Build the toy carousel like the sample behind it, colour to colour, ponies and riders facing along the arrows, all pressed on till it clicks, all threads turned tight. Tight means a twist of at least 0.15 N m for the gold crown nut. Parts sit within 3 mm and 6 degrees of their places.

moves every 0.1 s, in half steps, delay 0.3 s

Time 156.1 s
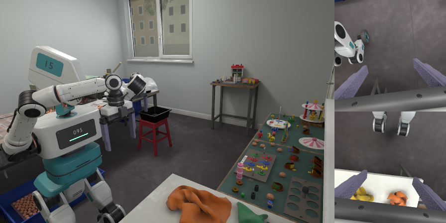C519 R445604448500600500561500579128e374551430 L443626603500600500561500579128e455557529

hold
R500496500 L500496500
R500486500e500486500 L500486500e500486500
R500472500e500470500 L500472500e500470500
R500460500e500460500 L500460500e500460500
R500452500e500458502 L500452500e498458500
R500448500e502458504 L500448500e498456500
R500454500e500458502 L500454500e500458500
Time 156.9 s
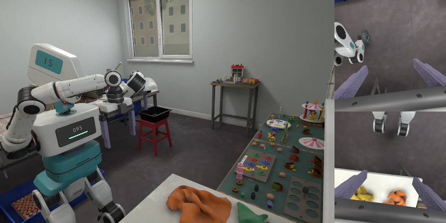C519 R445599448500600500561500579128e374547430 L443621603500600500561500579128e455554529

R500460500e500458500 L500460500e500458500
R500462500e500460498 L500462500e500460500
R500460500e500460498 L500462500e500460500
R500458500e500460500 L500458500e500460500
R500460500e500460500 L500460500e500460500
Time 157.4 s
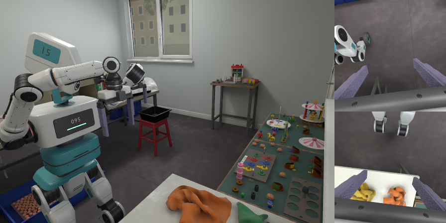C519 R445587448500600500561500579128e374536431 L443609603500600500561500579128e454542529

R500462500e500460500 L500462500e500460500
R500460500e500460500 L500462500e500460500
R500460500e500460500 L500460500e500460500
R500468500e500460498 L500468500e502462500
R500482500e500468496 L500480500e504470502
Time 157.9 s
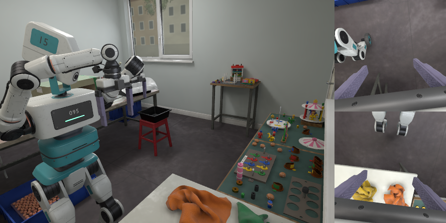C519 R445575448500600500561500579128e374525431 L443598603500600500561500579128e454531529

L500494500
hold
hold
hold
hold
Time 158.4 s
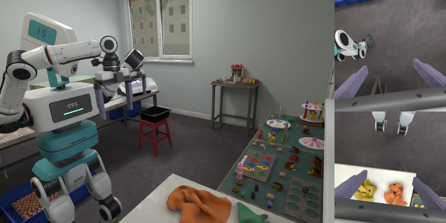C519 R445570449500600500561500579128e374516430 L443592603500600500561500579128e455523529

R487506489
R469516475
R450524457
R437532446e434486438
R428538439e426490435
R424538437e424498435
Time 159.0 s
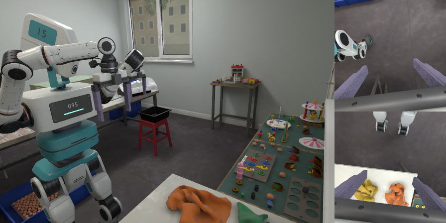C519 R442572446500600500561500579128e370515426 L443592603500600500561500579128e455523529

R422540435e424506439
R422540435e422510443
R424540435e423516447
R424538435
R422540435e426544441
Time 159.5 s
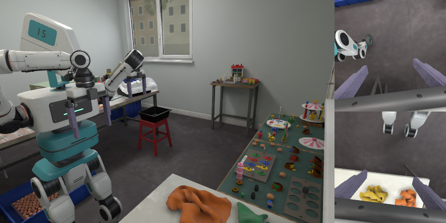C519 R422582430501600500561500579128e350514409 L443592603500600500561500579128e455523529

R424540435e424552443
R426538439e429558448
R432534444e434560456
R448526457
R465518471
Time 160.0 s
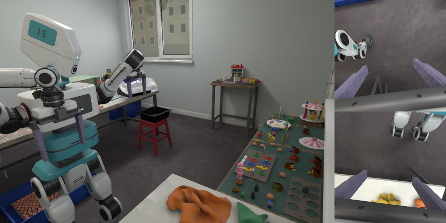C519 R401593413501600500561499579128e328523394 L443592603500600500561500579128e455523529

R483508486
R495502494
hold
hold
L495492511506498501500
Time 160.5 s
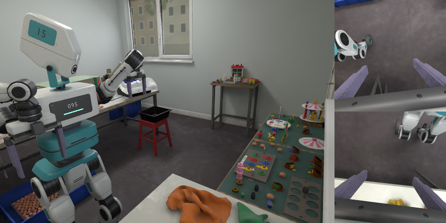C519 R388599403500600500561499579128e315534387 L443592603500600500561500579128e455523529

L488482523515494505500
L478464542527490511500
L465444560540484516500
L450416569556478521500
L438388568571474525500
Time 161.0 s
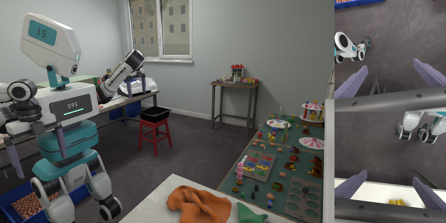C519 R388599403500600500561500579128e315534387 L442590605498600505559497581128e455524528

L437366552579472529500
L439352534581472530500
L449344513581476528500
L459340492579480529500
L471340471577482527500
